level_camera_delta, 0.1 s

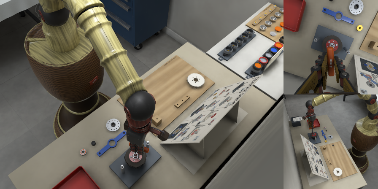R 1 841 346, 0 100 -1, 38 1 92, 14. Base. Camera 1039, 1 83 56, 100 -1 0

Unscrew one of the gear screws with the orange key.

R499501500500470500486
